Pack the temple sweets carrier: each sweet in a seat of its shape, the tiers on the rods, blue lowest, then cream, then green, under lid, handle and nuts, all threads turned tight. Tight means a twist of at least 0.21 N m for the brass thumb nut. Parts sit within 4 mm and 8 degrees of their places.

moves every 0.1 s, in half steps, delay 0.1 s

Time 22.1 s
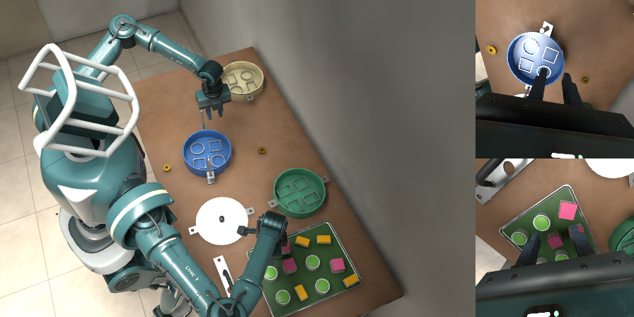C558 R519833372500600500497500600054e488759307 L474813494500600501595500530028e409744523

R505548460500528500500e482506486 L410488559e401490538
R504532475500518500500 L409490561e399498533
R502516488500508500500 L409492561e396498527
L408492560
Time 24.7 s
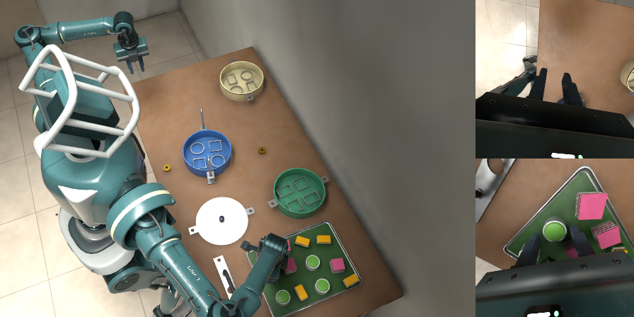C558 R521850365500600501515499599054e488760307 L405805539500600500595500530028e331755525

R500518500
hold
hold
hold
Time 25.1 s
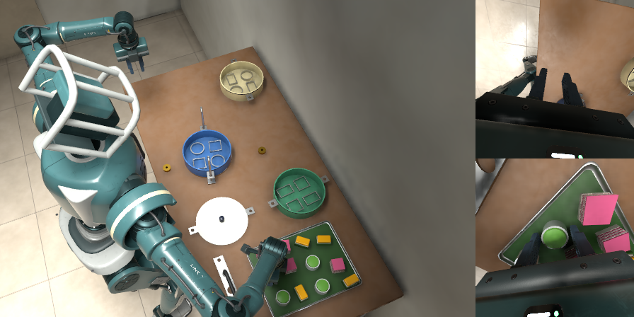C558 R521855365500600501516499599054e490761308 L405805539500600500595500530028e331755525

hold
R500498500501502498487
hold
R500500500500500500500
hold
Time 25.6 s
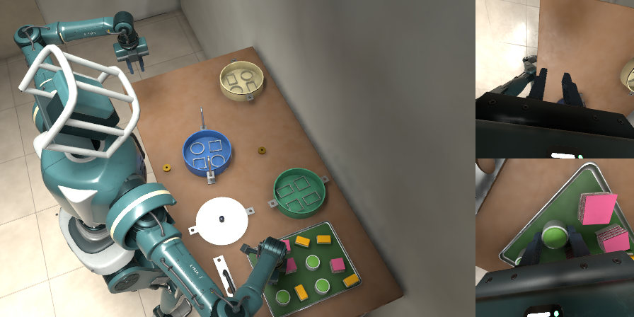C558 R521855365501600501516499599043e489761308 L405805539500600500595500530028e331755525

hold
hold
R499480502
R497458505
R492430519
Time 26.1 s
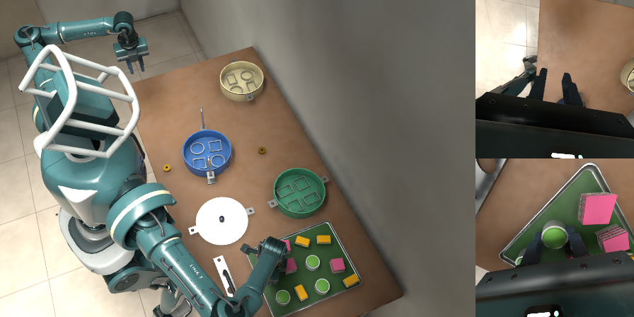C558 R521853365501600501516499599043e489761308 L405805539500600500595500530028e331755525

R487416534500502500500
R480418555500504500500
R471432573500504500500
R464450590500504500500
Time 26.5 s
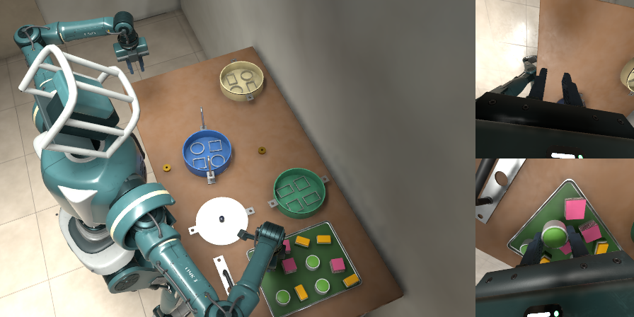C558 R518838372501600501517499598043e487760306 L405805539500600500595500530028e331755525

R461466599499506502500
R460476603499506502500e573498577
R459480605500506500500e571494585
R456480606500506500500e566494593
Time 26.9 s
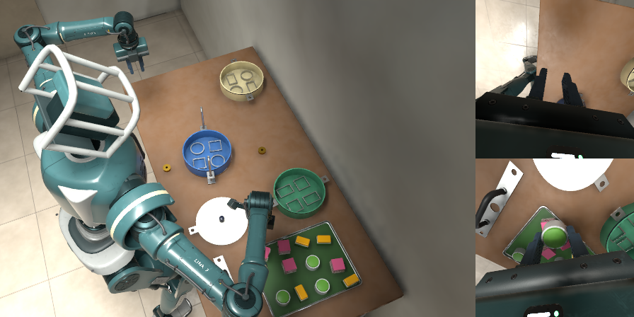C558 R510829392501600500521500598043e499760318 L405805539500600500595500530028e331755525

R456482606502506501500e559496603
R459480605502506501500e552494608
R457482604502506501500e542494614
R459482605500506500500e534494617
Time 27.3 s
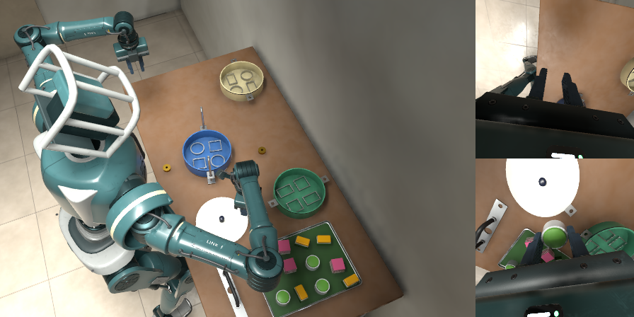C558 R501825414500600500525500597043e512759340 L405805539500600500595500530028e331755525

R459480605500506500500e523494620
R459480605502506501500e512496619
R457482604502504501500e501492618
R457482604502504501500
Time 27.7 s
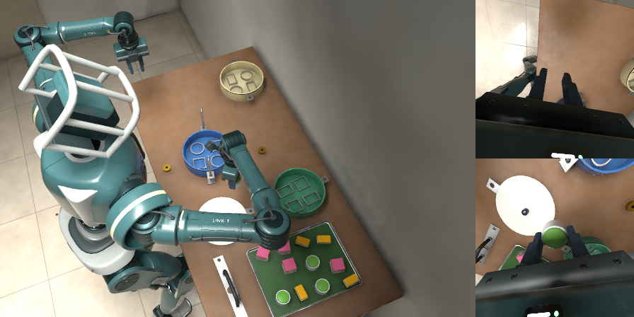C558 R492821435500600500530500595043e517758365 L405805539500600500595500530028e331755525

R457484604500506500500
R461494601503506499500
R462512595503506499500
R467536580
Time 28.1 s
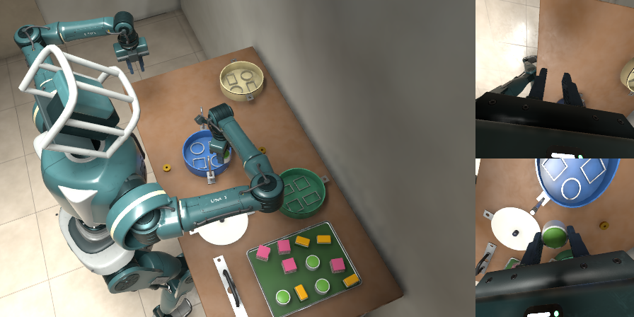C558 R483818457500600500533500594043e514757389 L405805539500600500595500530028e331755525

R475558566500504500500
R484574544
R492580523
R498584508
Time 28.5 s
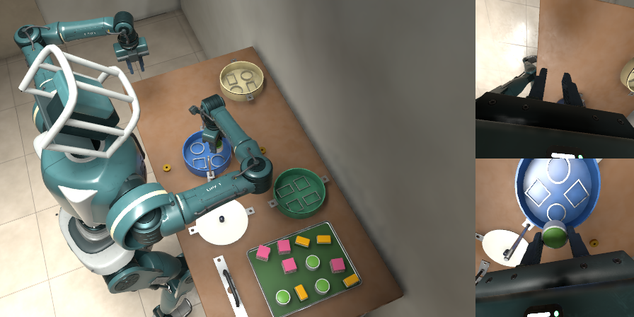C558 R477829471500600500536500593043e508763404 L405805540500600500595500530028e331755525

R501580503
R500566500
R500548500
R500526500
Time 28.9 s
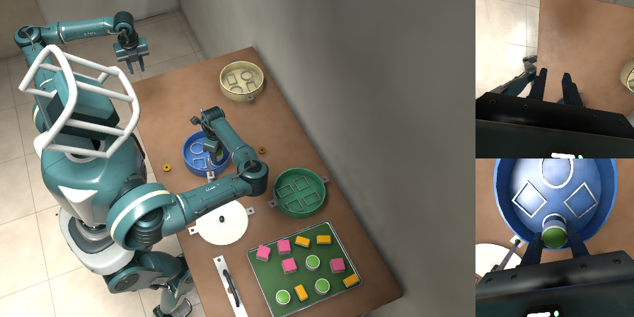C558 R476845473500600500536500593043e506772406 L405805539500600500595500530028e331755525

hold
hold
hold
R501502498
R501506498
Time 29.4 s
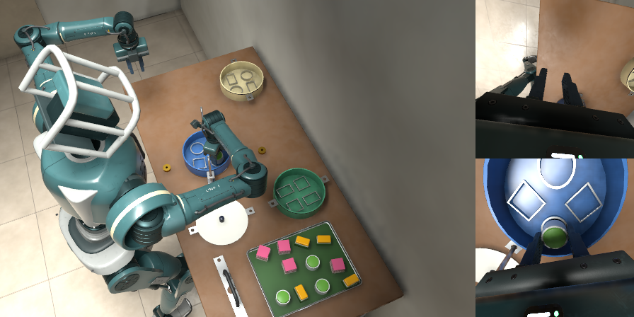C558 R476848473500600500536499593043e505773406 L405805539500600500595500530028e331755525

R501510498
R501512498
R500512500
R500512500
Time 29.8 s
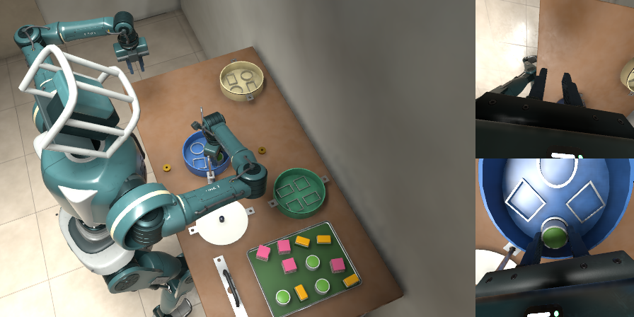C558 R477851472500600500536499593043e505774406 L405805539500600500595500530028e331755525

R500510500
hold
hold
hold
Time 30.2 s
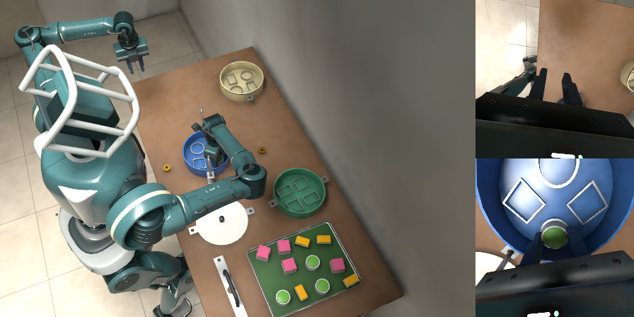C558 R477852472500600500536499593043e505775406 L405805539500600500595500530028e331755525

R500500500500500500511
hold
hold
hold
hold
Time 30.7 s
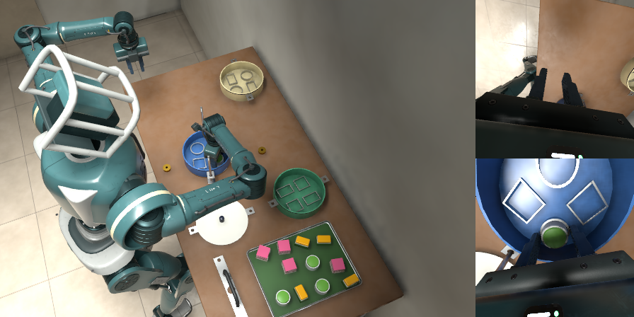C558 R477852472500600500536499593054e505775406 L405805539500600500595500530028e331755525

hold
R500478500
R501454498
R509426491
R516412479
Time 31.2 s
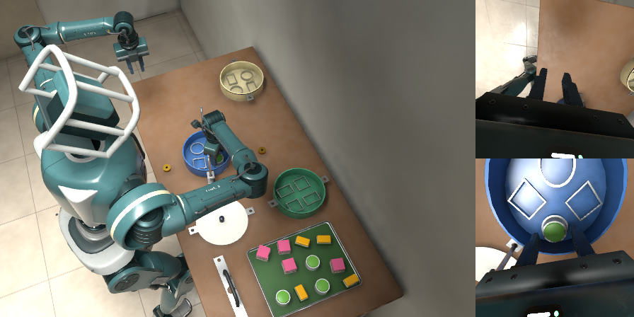C558 R477846472500600501536499593054e506773405 L405805539500600500595500530028e331755525

R532414460
R547432441500498500500
R560460423e534464414
R568486414e529478402 Le501496498
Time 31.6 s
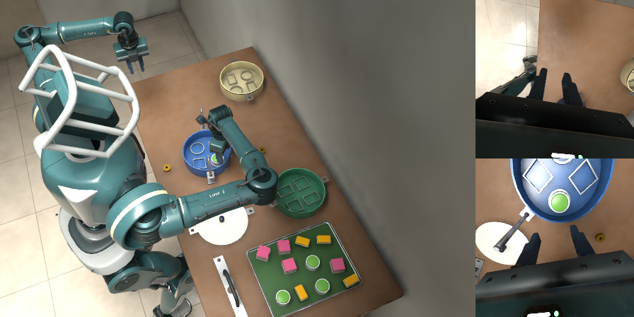C558 R485830462501600501535499594054e512764395 L405805539500600500595500530028e331755525

R571504408
R571512408499498502500
R571518408 L500502500
R572516409498498499500
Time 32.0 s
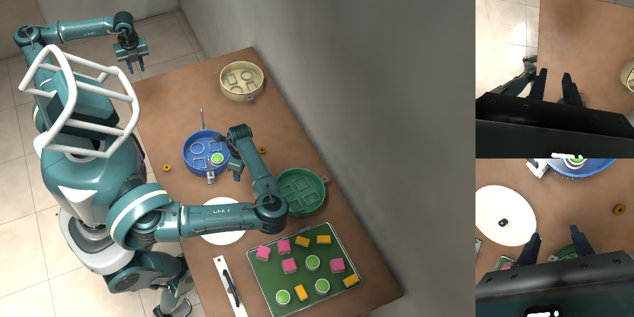C558 R499831443500600501534499594054e517761374 L405805539500600500595500530028e331754525

R572516409
R573516407
R572516409500498500500
R572516409
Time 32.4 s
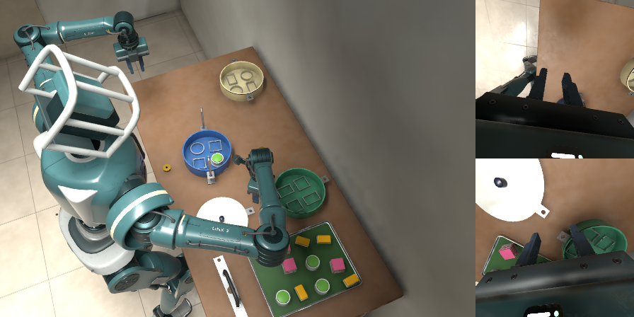C558 R515834424500600501534499594054e516762353 L405805540500600500595500530028e331754525

R572516409e476496429
R573516407498498499500e475494435
R572514409e474496441
R571516408e475500449
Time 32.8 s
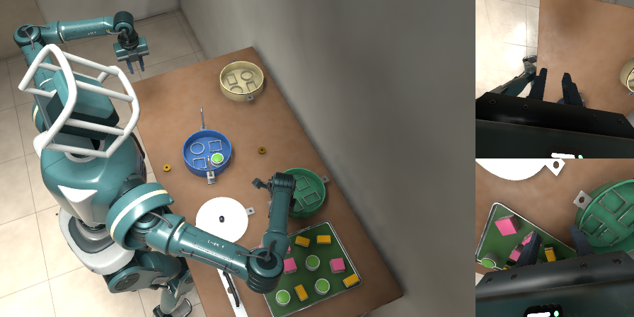C558 R530837405500600501532499595054e511761337 L405805540500600500595500530028e331754525

R571514408
R572516409500498500500
R570516413
R566514417
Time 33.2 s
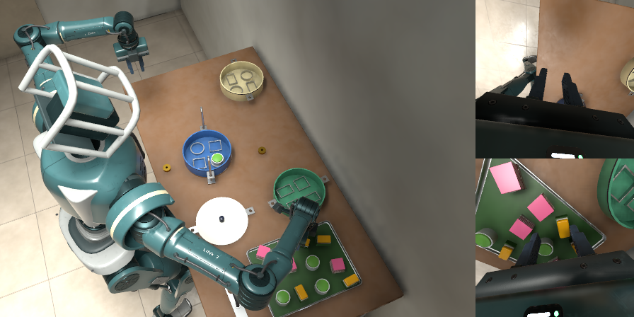C558 R545840386500600501531499595054e506762327 L405805540500600500595500530028e331754525

R552510435
R535506455
R516502479
R505502494
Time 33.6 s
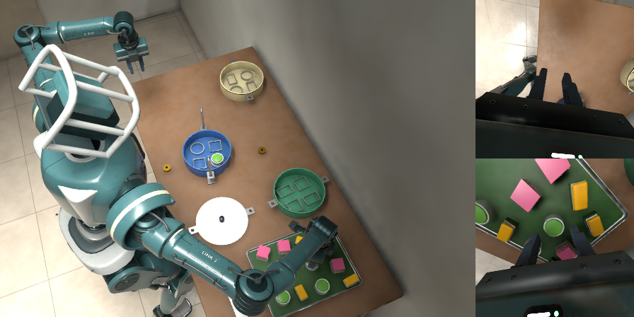C558 R555842374500600501531499595054e504762325 L405805540500600500595500530028e331754525

hold
R500500500
R500502500
R500514500500498500500
R499530502
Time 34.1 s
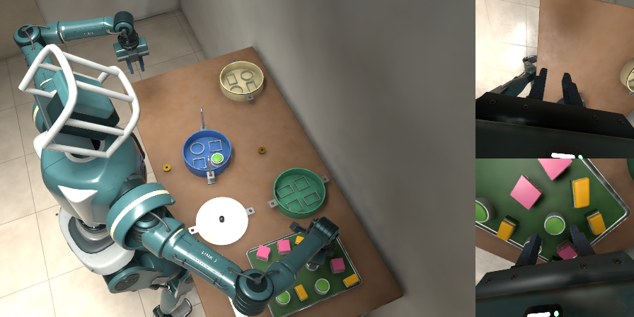C558 R555843374500600501531499595054e504762324 L405805540500600500595500530028e331754525

R500542500
R500544500
R500540500
R500532500
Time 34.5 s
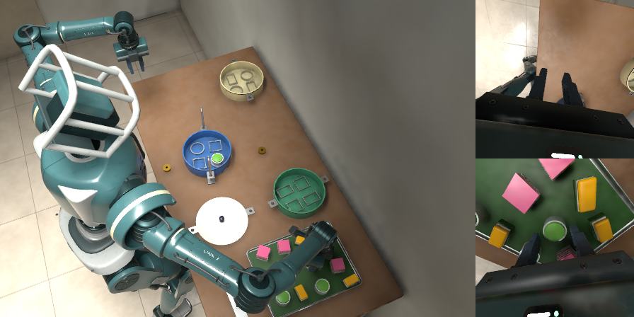C558 R555850374500600501530499595054e505765327 L405805540500600500595500530028e331754525

R500518500
hold
hold
hold
